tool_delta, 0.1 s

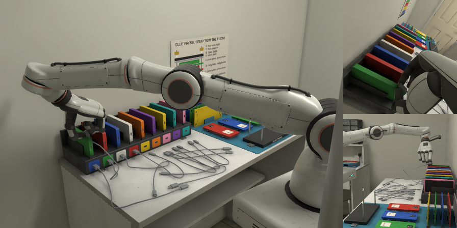R -300 448 1023, -7 99 15, 76 -5 65, 1, tips 24 50 154, 26 84 157, 9 61 105, -14 57 94, -31 55 84. Base. Camera 572, -1 34 94, 100 2 0

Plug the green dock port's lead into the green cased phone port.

R500500498500500501504t500497500i499502499m500500500r500500500l501500500 B500500500
